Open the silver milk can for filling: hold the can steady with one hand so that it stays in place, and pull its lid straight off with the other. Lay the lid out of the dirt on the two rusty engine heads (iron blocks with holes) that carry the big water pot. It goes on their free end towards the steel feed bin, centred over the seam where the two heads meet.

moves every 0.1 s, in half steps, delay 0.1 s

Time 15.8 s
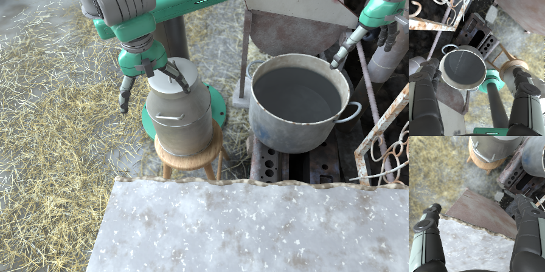C557 R465621353500600500591500541126t500425646i512574647m488574647e435523401 L588622381500600500409500459126t500575645i512426647m488426647e557536434

hold
Rt500498499i500503499m500503499
Rt500490494i500510495m500510495
Rt500481487i500520488m500520488
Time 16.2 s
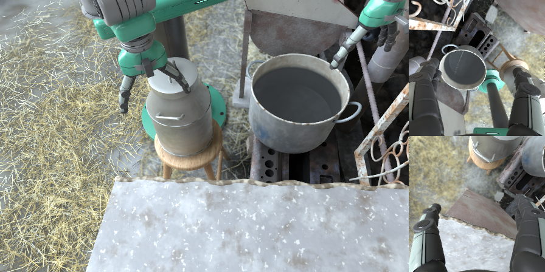C557 R465621353500600500591500541126t500424645i512575646m488575646e435523401 L588622381500600500409500459126t500575645i512426647m488426647e557537434

Rt500477483i500524484m500524484
Rt500482485i500520486m500520486
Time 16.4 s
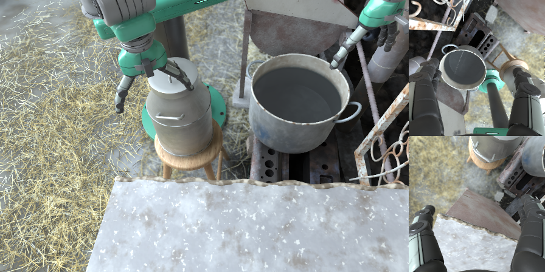C557 R465621353500600500591500541126t500408635i512591637m488591637e435523401 L588622381500600500409500459126t500575645i512426647m488426647e557537434

hold
hold
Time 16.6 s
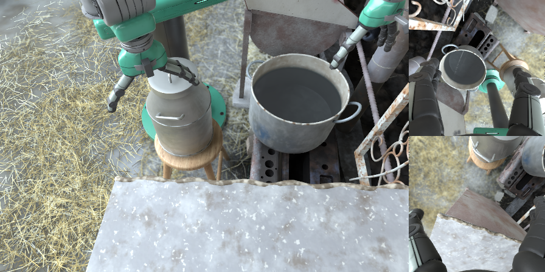C557 R465621353500600500591500541126t500400627i512601630m488601630e435523401 L588622381500600500409500459126t500575645i512426647m488426647e557536434

hold
R500500502 L498500502t500499500i500501500m500501500
R496506510507506495500 L483500505500502500500t500494500i500506500m500506500
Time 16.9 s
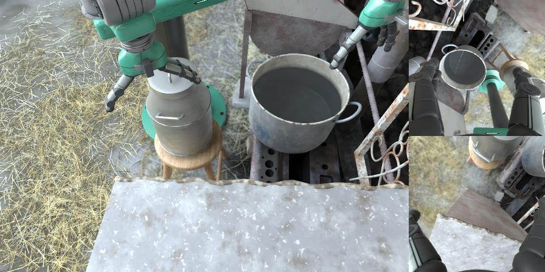C557 R465621353500600500591500541126t500399626i512602629m488602629e435523401 L588622381500600500409500459126t500575645i512426647m488426647e557536434

R490512521512514490500 L462500508500504500500t500488500i500512500m500512500
R482518531519522485500 L441500514500508500500t500488500i500512500m500512500
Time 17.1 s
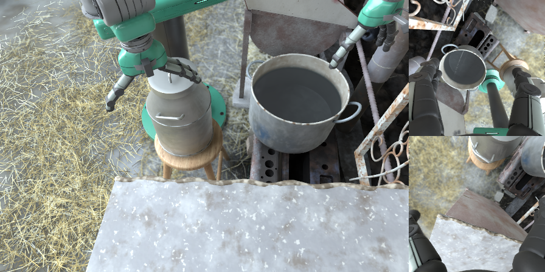C557 R464622354502600503592497538126t500399626i512602629m488602629e432524400 L585622381500600500408500460124t500571646i512430647m488430647e554534435

R477524539525526482500 L426498518500510500500t500490500i500511500m500511500
R472530546530530479500 L413496523500510500500t500493500i500511500m500511500
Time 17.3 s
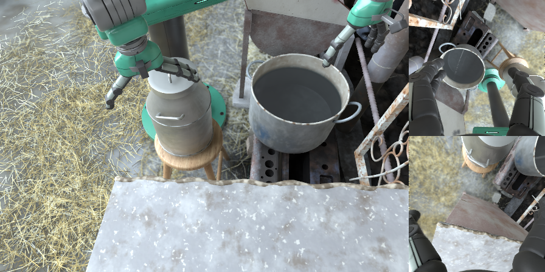C557 R462624358509599510595489529126t500399626i512602629m488602629e425525398 L578622383500600500407500463107t500563646i512439647m488439647e549531437

R471532550530534477500 L409498521500510500500t500495500i500511500m500511500
R469534549532534477500 L405498524502512500500t500495500i500511500m500511500
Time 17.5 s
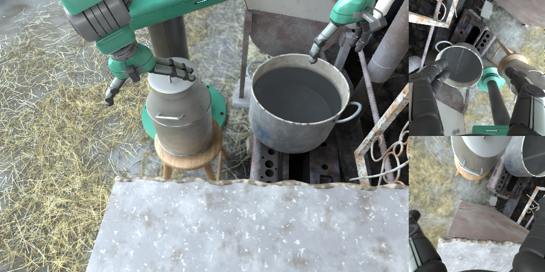C557 R460627363518596519596478516126t500399626i512602629m488602629e416529397 L569622386501600500406500466096t500558646i512445647m488445647e542527439

R469534548532534477500 L405500524502512502500t500494500i500511500m500511500
R468536547532534477500 L405500522500512502500t500493500i500511500m500511500
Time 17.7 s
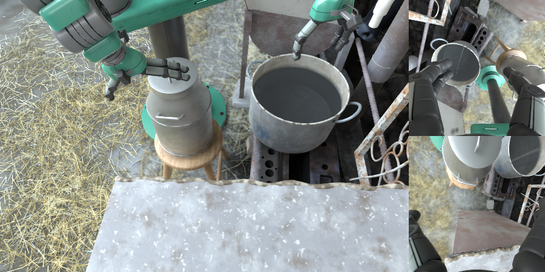C557 R457631369529592527595469501126t500399626i512602629m488602629e405534395 L559622388501600500404501471087t500556646i512451647m488451647e534524441

R467536549533534475500 L405500524500512502500t500492500i500512500m500512500
R467538549533534475500 L405500522500512500500t500491500i500512500m500512500
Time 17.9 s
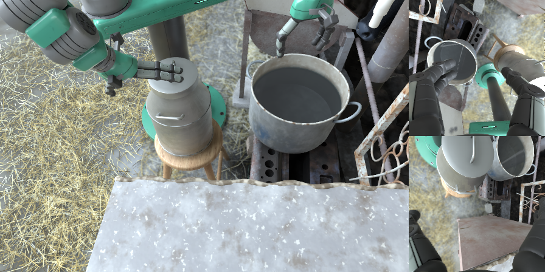C557 R454634374541585533591462485126t500399626i512602629m488602629e394540395 L548621391500600499403500475076t500551646i512458647m488458647e527521444

R466538547532534477500 L405502524502512500500t500491500i500511500m500511500
R467538549532532477500e401570511 L405502522502512500500t500491500i500505500m500505500
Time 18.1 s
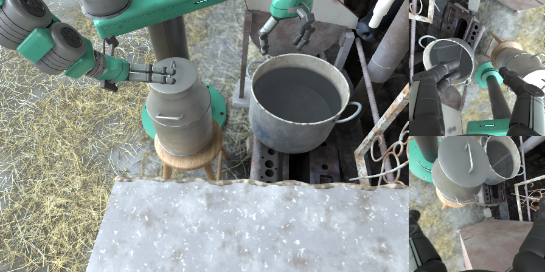C557 R450638379553577536584457469126t500399626i512602629m488602629e382548396 L538622393501600499402501479064t500546646i512465647m488465647e519519446

R467538549532534477500e405564512 L405506522502512502500t500491500i500504500m500504500
R466540545530534477500e409564513 L405506522500512502500t500489500
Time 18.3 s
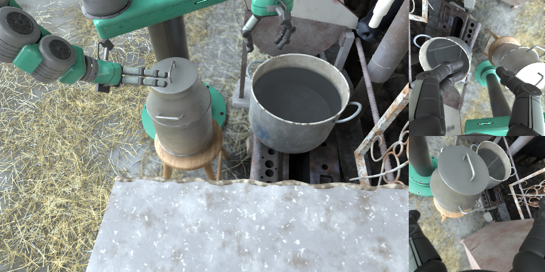C557 R447642385564567538576454453126t500399626i512602629m488602629e372555397 L528622396501600500401501483055t500541646i512469647m488469647e512518448

R468540547530534477500e410570517 L405502522500512500500t500495499i500506499m500506499
R469542549532534477500e406582524 L404506526502512500500t500480494i500517495m500517495
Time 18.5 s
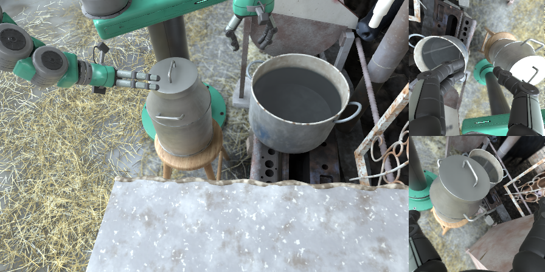C557 R444646390574557536565454439126t500399626i512602629m488602629e362563399 L518623398501600499401500488047t500535646i512470647m488470647e505516450

R469540547532534477500e409588531 L405510524502512502500t500496500i500500499m500500499
R471542550532532477500e412594538 L405510522500512502500t500500501i500496501m500496501
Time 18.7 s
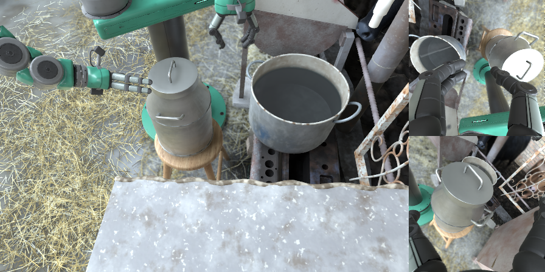C557 R441650395583546532552457426126t500399626i512602629m488602629e352573403 L508624401501600500400501492030t500526643i512479645m488479645e498516452

R473544550532532477500e416596540 L407510522500512500500
R475546549532534477500e419602547 L407514522502512500500i500496501m500496501
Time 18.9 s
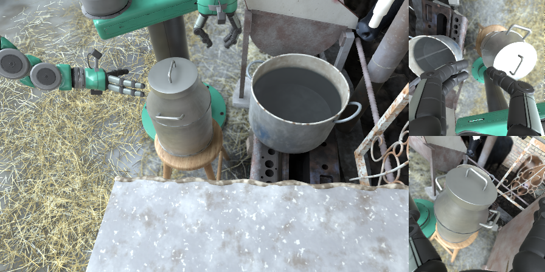C557 R438654400590534526538462416126t500399626i512602629m488602629e342583407 L497625403501600499400501497038t500528645i512474646m488474646e490516454

R479548549530534479500e424608552 L407518522502512502500
R486548548530532479500 L407520522500512502500
